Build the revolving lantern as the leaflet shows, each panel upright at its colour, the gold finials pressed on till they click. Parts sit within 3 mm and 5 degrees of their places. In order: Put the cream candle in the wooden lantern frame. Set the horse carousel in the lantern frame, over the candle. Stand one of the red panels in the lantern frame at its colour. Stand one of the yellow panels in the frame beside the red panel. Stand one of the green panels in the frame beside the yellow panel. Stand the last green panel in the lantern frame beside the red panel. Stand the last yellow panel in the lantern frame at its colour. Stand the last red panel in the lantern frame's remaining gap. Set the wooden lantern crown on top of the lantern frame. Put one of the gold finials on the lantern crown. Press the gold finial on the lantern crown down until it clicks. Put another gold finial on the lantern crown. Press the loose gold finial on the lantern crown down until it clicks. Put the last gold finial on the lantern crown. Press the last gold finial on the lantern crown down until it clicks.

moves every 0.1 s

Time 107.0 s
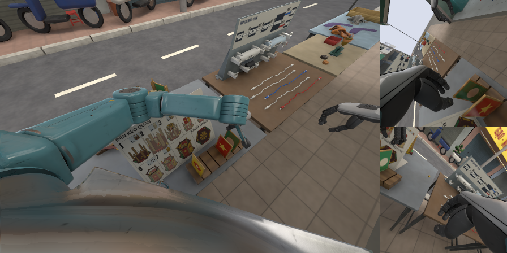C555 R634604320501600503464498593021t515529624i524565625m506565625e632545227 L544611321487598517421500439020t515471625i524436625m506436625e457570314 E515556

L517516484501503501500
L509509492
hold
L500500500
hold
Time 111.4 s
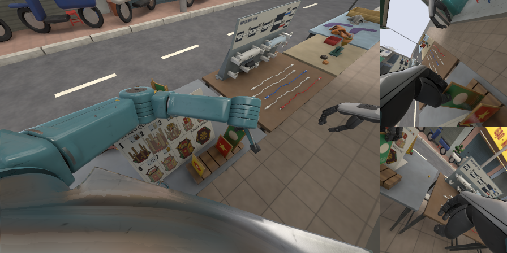C555 R634604320501600503464498593021t515529624i524565625m506565625e632545227 L547607318487597518419500441000t515461624i524446626m507446626e463569313 E515556

hold
L500487500500499500500
L500473500500498500500
L500460500501498499500
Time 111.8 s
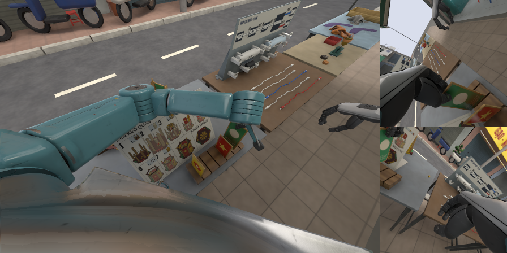C555 R634604320501600503464498593021t515529624i524565625m506565625e632545227 L547602318486597518420500440000t515461624i524446626m507446626e464567314 E515556

L500452500501497499500
L500448500500496500500e511469506
L500447500500496500500t500494499m499504498e509456509
L499446500501497500500e505445509
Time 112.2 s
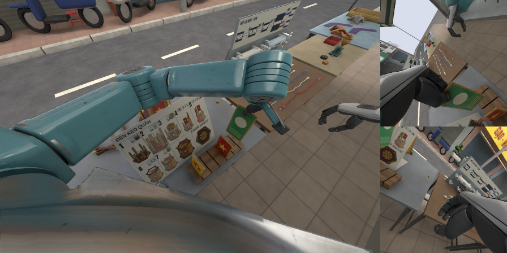C555 R634604320501600503464498593021t515529624i524565625m506565625e632545227 L547580318487597518423502436000t515461624i524446626m507446626e468553317 E515556

L496448502501496500500e499440507
L487451505500495499500e488441506
L477457509500495499500e477448505
L466467515500496500500e465459506
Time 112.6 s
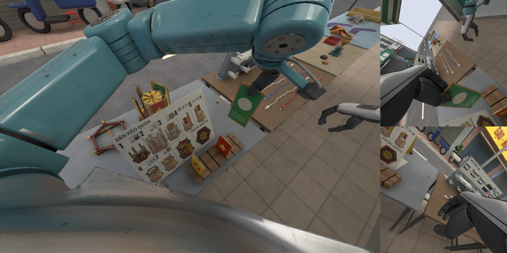C555 R634604320501600503464498593021t515529624i524565625m506565625e632546227 L541559320486597518428503431000t515461625i524446626m506446625e463529320 E515556

L458479518500496500500e457473505
L453490520500496500500e452491506
L451496521501496500500e453500504
L451500521501496500500e451505502
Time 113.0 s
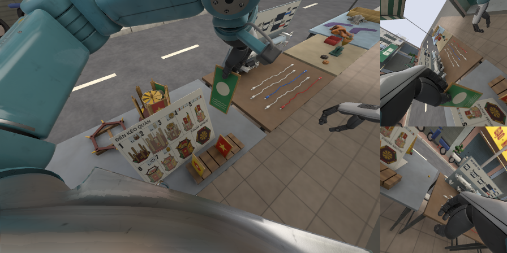C555 R634604319501600503464498593021t515529624i524565625m506565625e632545227 L522553329486597518432504427000t515461625i524446626m506446625e443522322 E515556

L451501520500496500500
L451500520500496500500
L451500521500496500500
L452500521501496500500
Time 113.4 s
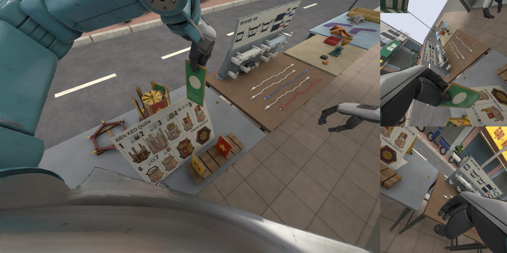C555 R634604320501600503464498593021t515529624i524565625m506565625e632546227 L501553337486597518436505423000t515461625i524446626m506446625e422527320 E515556

L452500520501496500500
L451500520500496500500e457506482
L451500521500496500500e459509480
L451500521501497500500
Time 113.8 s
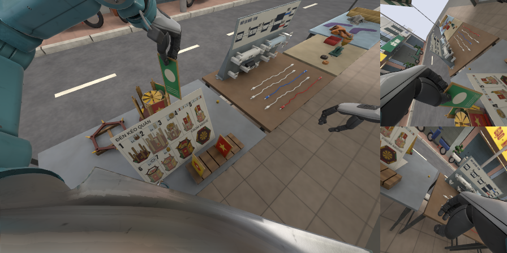C555 R634604320501600503464498593021t515529624i524565625m506565625e632545227 L479553346485597518441506420000t515461625i524446626m506446625e403530312 E515556

L451501520501497501500
L451505520501496500500
L453509520501495500500
L454516519501496500500
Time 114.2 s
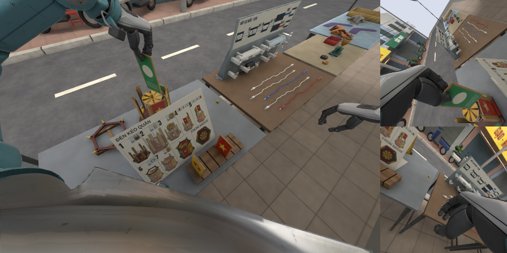C555 R634604320501600503464498593021t515529624i524565625m506565625e632546227 L458556355484597518446507416000t515461625i524446626m506446625e388535302 E515556

L457522518501496500500
L461530516500496500500
L467534514500496500500
L475530511501497500500
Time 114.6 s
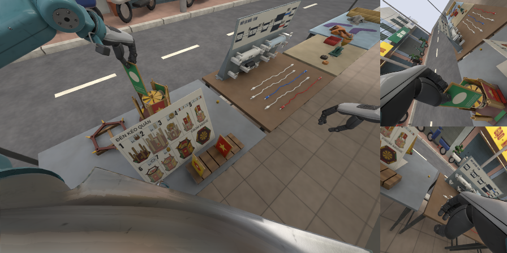C555 R634604320501600503464498593021t515529624i524565625m506565625e632546227 L441568362483597518450507414000t515461625i524446626m506446625e379539291 E515556

L482522508501498500500
L491512504
hold
L500500500
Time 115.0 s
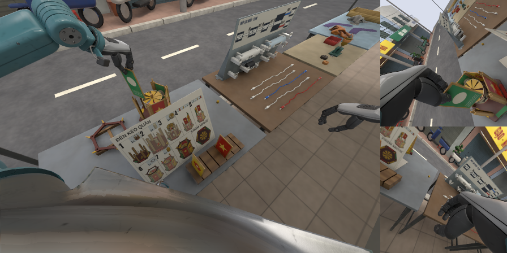C555 R634604320501600503464498593021t515529624i524565625m506565625e632546227 L436574364483597518452508413000t515461625i524446626m506446625e377540288 E515556

hold
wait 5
L501499500
hold
hold
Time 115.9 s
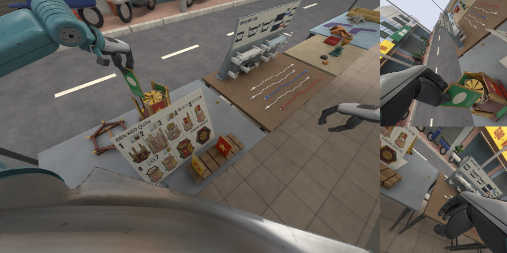C555 R634604320501600503464498593021t515529624i524565625m506565625e632545227 L437573364483597518452508413000t515461625i524446626m506446625e377540289 E515556

hold
L500506501498500500500
L501512502495500501500
L501514502495500501500
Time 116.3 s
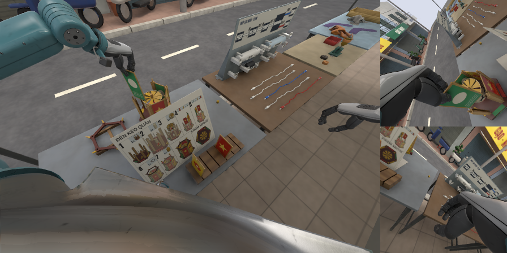C555 R634604320501600503464498593021t515529624i524565625m506565625e632546227 L437577364482597514452504412000t515461625i524446626m506446625e378540290 E515556

L500513502496500501500
L500513501
L500512500
L500511500
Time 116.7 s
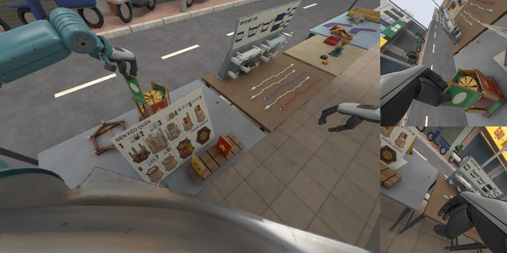C555 R634604320501600503464498593021t515529624i524565625m506565625e632546227 L437582365482598511452501412000t515461625i524446626m506446625e379542291 E515556

L500509500
L500506499
hold
L500500500
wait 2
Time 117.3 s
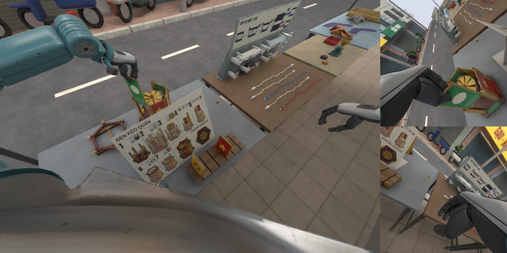C555 R634604320501600503464498593021t515529624i524565625m506565625e632545227 L437584365482598511452501412000t515461625i524446626m506446625e379542290 E515556

L499509500500501500500
L499519500499501499500
L499526500
L499530500e500504499
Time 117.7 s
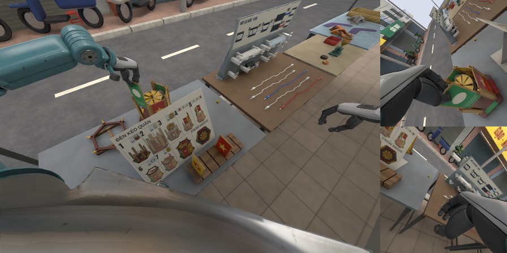C555 R634604320501600503464498593021t515529624i524565625m506565625e632546227 L437591365483598511451501413000t515461625i524446626m506446625e379544290 E515556

L500533500e500503500
L500534500e501506501
L500534500
L500534500
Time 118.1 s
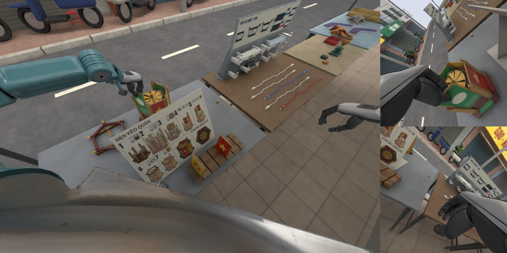C555 R634604320501600503464498593021t515529624i524565625m506565625e632545227 L436605365483598511451501413000t515461625i524446626m506446625e379546290 E515556

L500530499
L500526499
L500520500
L500515500
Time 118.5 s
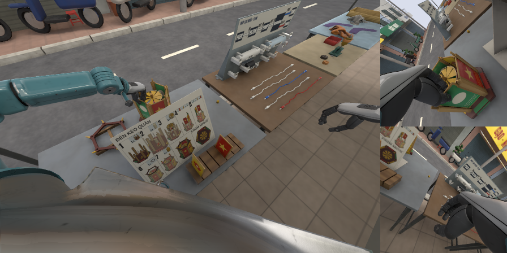C555 R634604320501600503464498593021t515529624i524565625m506565625e632545227 L436617364483598511451501413000t515461625i524446626m506446625e380550291 E515556

L500512500
L500511500
L500506500
hold
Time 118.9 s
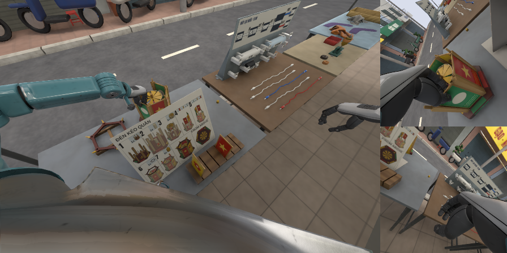C555 R634604320501600503464498593021t515529624i524565625m506565625e632545227 L436621365483598511451501413000t515461625i524446626m506446625e381552292 E515556

hold
L500500500
Lt500495498i500502499m500502499
Lt500498500i500501500m500501500
L500499500t500501500i500499500m500499500
L500498500t500501500i500499500m500499500
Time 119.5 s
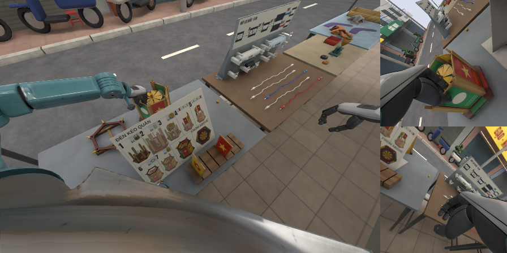C555 R634604320501600503464498593021t515529624i524565625m506565625e632545227 L436621364483598511451501413002t515462625i524445626m506445626e381552292 E515556

L500497500t500502500i500498500m500498500
L500492500t500503500i500497500m500497500
L500486500t500506500i500494500m500494500
L500482500t500508500i500493500m500492500
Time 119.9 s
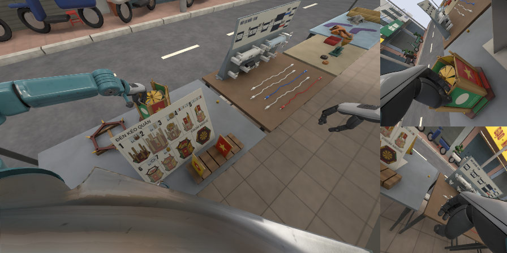C555 R634604320501600503464498593021t515529624i524565625m506565625e632545227 L436616364483598511451501413011t515466625i524441626m506441626e381550291 E515556

L500480500t500506500
L500482500
L500484500
L500491500
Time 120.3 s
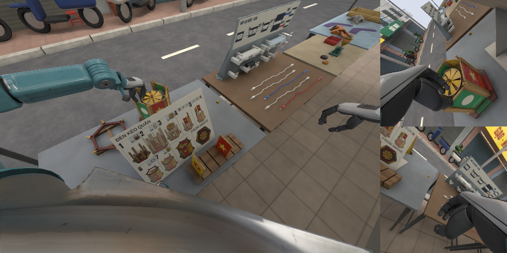C555 R634604320501600503464498593021t515529624i524565625m506565625e632545227 L437609364483598511451501413020t515471625i524436626m506436626e380548290 E515556

hold
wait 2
L500500500
L502498498500503500500
L505495495500507500500
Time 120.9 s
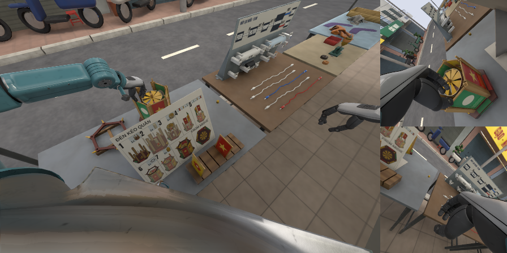C555 R634604320501600503464498593021t515529624i524565625m506565625e632545227 L436609364483598511451501413020t515471625i524436626m506436626e379548290 E515556

L507492492500512500500
L510490489500516500500
L511489486500518500500
L512489486500519500500
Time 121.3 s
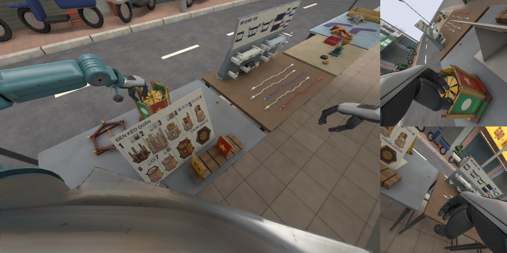C555 R634604320501600503464498593021t515529624i524565625m506565625e632545227 L441605360485598515432501427020t515471625i524436626m506436626e378546288 E515556

L512488486500519500500
L512488487500519500500
L512488487500519500500
L512489486500519500500
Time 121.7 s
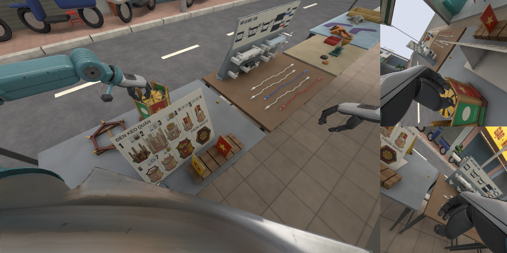C555 R634604320501600503464498593021t515529624i524565625m506565625e632545227 L446600354490598519414501449020t515471625i524436626m506436626e377544287 E515556

L512489486500519500500
L512489486500519500500
L512489487500519500500
L512490486499519500500
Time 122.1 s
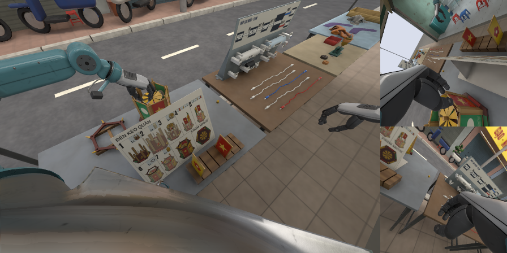C555 R634604320501600503464498593021t515529624i524565625m506565625e632545227 L452595348496598521403501475020t515471625i524436626m506436626e377543287 E515556

L512491486499519500500
L513492486500519500500e504496507
L513493486500519500500e505496508
L513493486500519500500e506501508
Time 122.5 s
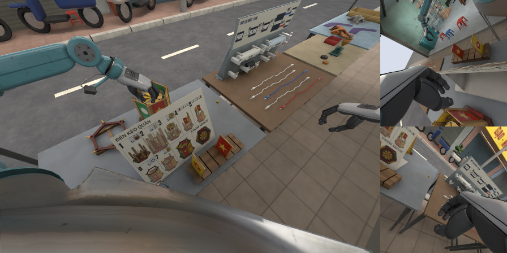C555 R634604320501600503464498593021t515529624i524565625m506565625e632545227 L457591342501598521400501503020t515471625i524436626m506436626e378542290 E515556

L513495486500518500500e507503509
L513496485500518500500e507503509
L513497485500519500500e507502510
L514498485500519500500
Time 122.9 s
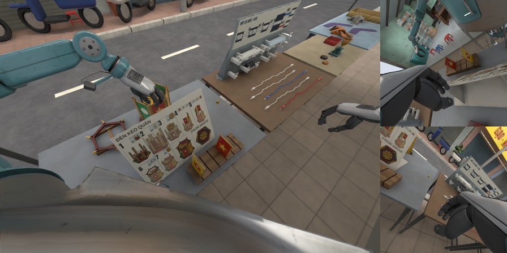C555 R634604320501600503464498593021t515529624i524565625m506565625e632546227 L463589335507598520405501531020t515471625i524436626m506436626e381544294 E515556

L514499485500519500500
L514500484500519500500
L514501484499519500500
L514500485499519500500
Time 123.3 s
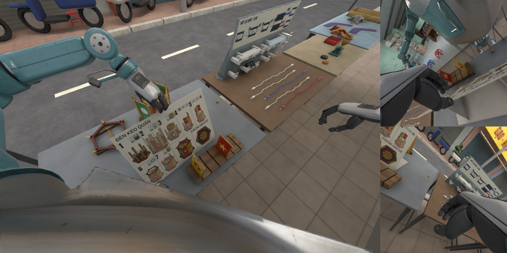C555 R634604320501600503464498593021t515529624i524565625m506565625e632545227 L470589329513598517418501557020t515471625i524436626m506436626e386545299 E515556

L515500485500519500500
L515500485500518500500
L514500484500518500500
L514501485500519500500
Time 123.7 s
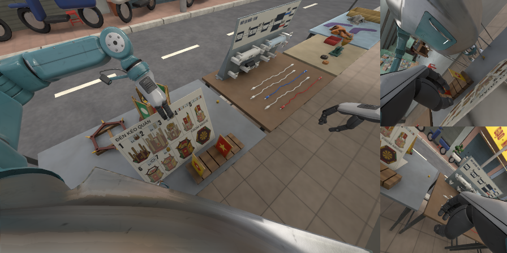C555 R634604320501600503464498593021t515529624i524565625m506565625e632545227 L476589322517598513436501577020t515471625i524436626m506436626e392547305 E515556

L514502485500519500500
L514502485500519500500e520500514
L514503486500519500500
L513505487500519500500
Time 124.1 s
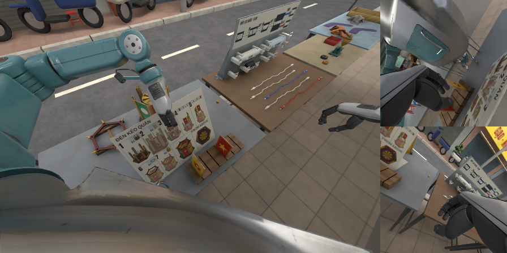C555 R634604320501600503464498593021t515529624i524565625m506565625e632545227 L482590315520598508461500592020t515471625i524436626m506436626e401548311 E515556

L512508487500518500500
L512509487500518500500
L513509487500519500500
L513510487500519500500
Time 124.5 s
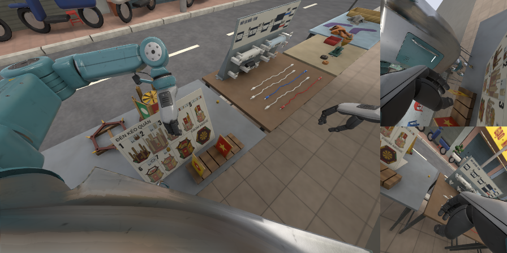C555 R634604320501600503464498593021t515529624i524565625m506565625e632545227 L488593309522598502488500599020t515471625i524436626m506436626e411551316 E515556

L512511487500519500500
L512512488500519500500
L512512488500519500500
L512513488500518500500e525504506
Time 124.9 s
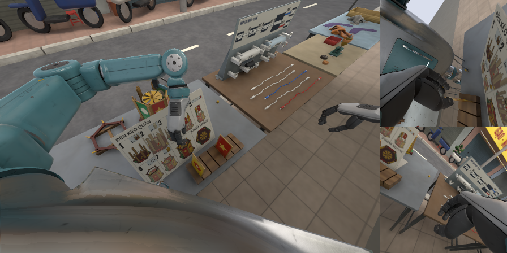C555 R634604320501600503464498593021t515529624i524565625m506565625e632545227 L493599304521598496517501599020t515471625i524436626m506436626e422555319 E515556

L512513488500518500500
L511513488500519500500
L511514489500519499500
L512514488500519499500
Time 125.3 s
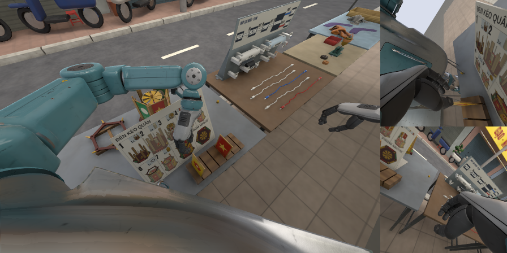C555 R634604320501600503464498593021t515529624i524565625m506565625e632545227 L498604298520597490544501590020t515471625i524436626m506436626e433557320 E515556

L512513488501519500500
L512513488501518500500
L512514489500518500500
L511514488500519500500e528500498
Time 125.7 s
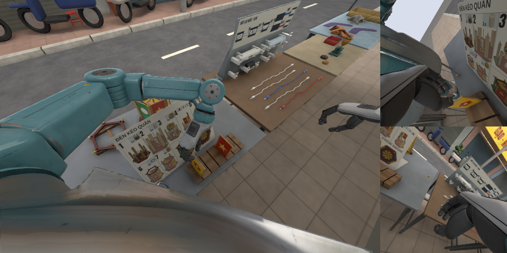C555 R634604320501600503464498593021t515529624i524565625m506565625e632545227 L503610293516597485567500574020t515471625i524436626m506436626e445560320 E515556

L510512490500517500500e525493499
L508509492500513500500e520492499
L505505495500508500500
L502502498
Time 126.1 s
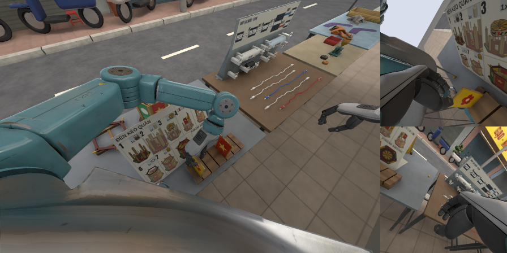C555 R634604320501600503464498593021t515529624i524565625m506565625e632546228 L506615290513597482581501559020t515471625i524436626m506436626e454558319 E515556

hold
L500500500
hold
hold
L501506502t500497500i500503500m500503500
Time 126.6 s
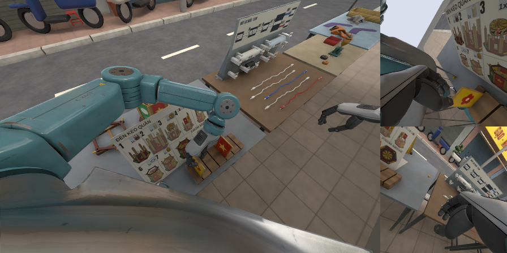C555 R634604320501600503464498593021t515529624i524565625m506565625e632546227 L506615290513597482581500559020t515471625i524436626m506436626e454559319 E515556

L502512503499500501500
L502515502t500497499
L502515501
L501514501
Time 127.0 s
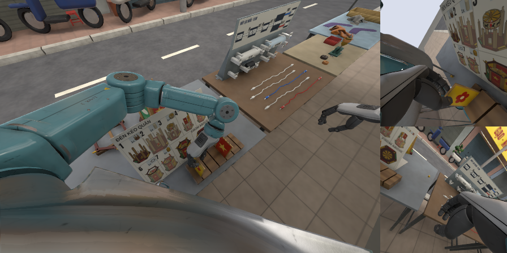C555 R634604320501600503464498593021t515529624i524565625m506565625e632546227 L507621290512597481581502559014t515467624i524439626m506439626e456562318 E515556

L500512500
L500508500500500500500
hold
L500500500
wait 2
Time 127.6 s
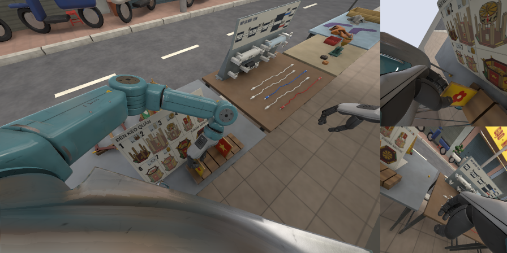C555 R634604320501600503464498593021t515529624i524565625m506565625e632546227 L507624290512597481581502559014t515467624i524439626m506439626e456563317 E515556

hold
Lt500496500i500506499m500506499
hold
Li500506500m500506500
Lt500496500i500501500m500505500
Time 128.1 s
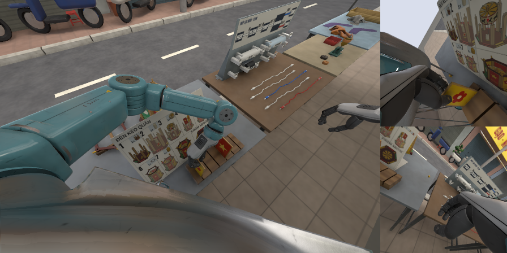C555 R634604320501600503464498593021t515529624i524565625m506565625e632546227 L507624290512597481581502559005t515464624i524444626m506444626e456563317 E515556

Lt500496500i500499500m500499500
Lt500496500
Lt500496500
Lt500496500
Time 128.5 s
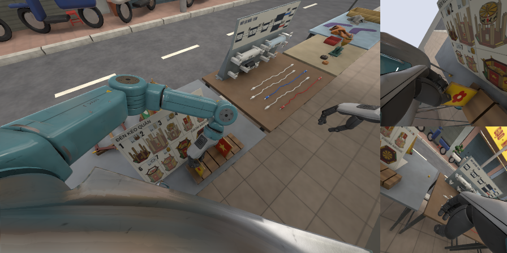C555 R634604320501600503464498593021t515529624i524565625m506565625e632546227 L507624290512597481581502559003t515460624i524442626m506442625e456563317 E515556

Lt500498499i499503499m500503499
Lt500496498i499504499m500505498
hold
Lt500495498i499504499m500504499
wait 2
L498497499501500499500
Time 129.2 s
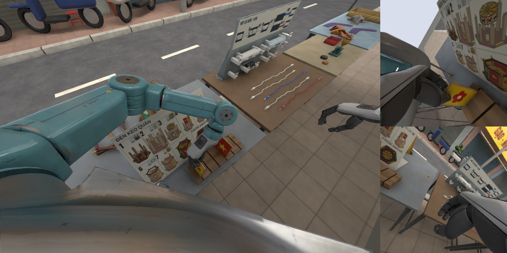C555 R634604320501600503464498593021t515529624i524565625m506565625e632546227 L507624290512597481581502559001t515460624i523444625m507444625e456563317 E515556

L497493498501500498500
L498487498501499498500
L499481499
L499477500e499486505
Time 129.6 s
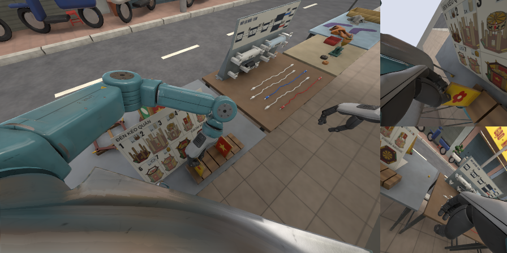C555 R634604320501600503464498593021t515529624i524565625m506565625e632546227 L506617290514597482580499559001t515460624i523444625m507445625e454561319 E515556

L500476501
L500476500
L500479500
L500487500
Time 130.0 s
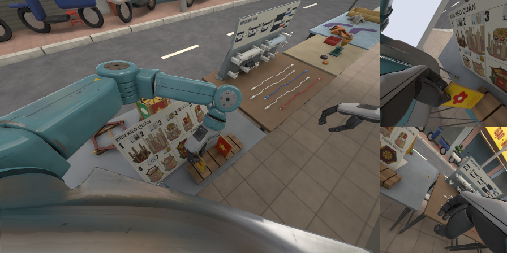C555 R634604320501600503464498593021t515529624i524565625m506565625e632545227 L506608290514597482580499559000t515460624i523444625m507445625e453556320 E515556

hold
hold
hold
hold
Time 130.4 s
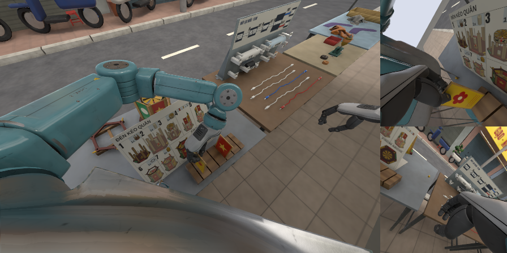C555 R634604320501600503464498593021t515529624i524565625m506565625e632545227 L506607290514597482580499559000t515460624i523444625m507445625e453555320 E515556

hold
hold
L500501500
Li500502500
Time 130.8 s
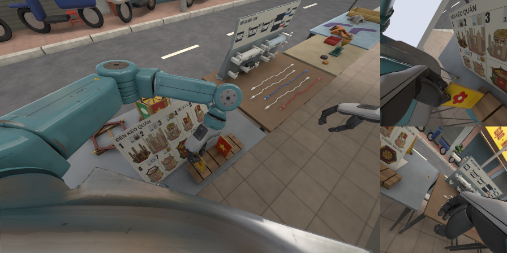C555 R634604320501600503464498593021t515529624i524565625m506565625e632545227 L506608290514597482580499559000t515460624i523444625m507445625e453555320 E515556

hold
hold
L496492504500496500500
L492482508500491500500
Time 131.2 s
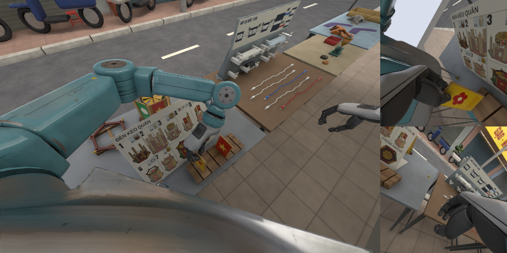C555 R634604320501600503464498593021t515529624i524565625m506565625e632545227 L506606290514597482579499561001t515460624i524444626m507445625e452555321 E515556

L488474512500486500500
L485470515499483500500e471483505
L484468517499481500500e469481504
L485467517499481501500e470482502
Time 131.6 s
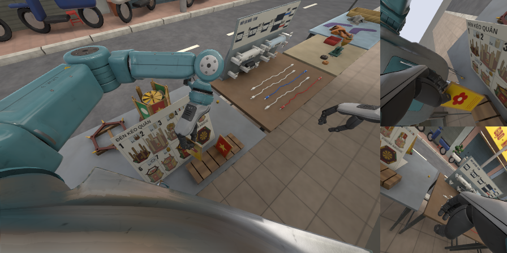C555 R634604320501600503464498593021t515529624i524565625m506565625e632545227 L499592298519597486559500581001t515460624i524444626m507445625e440548323 E515556

L485467516499482501500
L485467516500482500500
L485467516500481500500
L485467516499481500500
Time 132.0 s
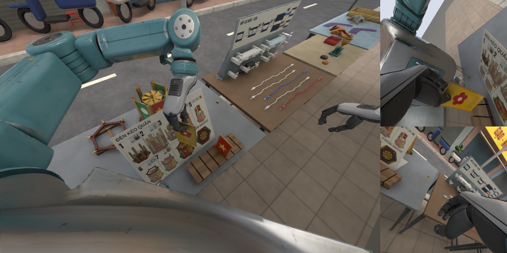C555 R634604320501600503464498593021t515529624i524565625m506565625e632546227 L493578305522597492535500594001t515460624i524444626m507445625e428541322 E515556

L485467517499481500500e476483495
L485468517499482501500e477482494
L484469517499482501500e478485493
L484471518499482500500e476487491
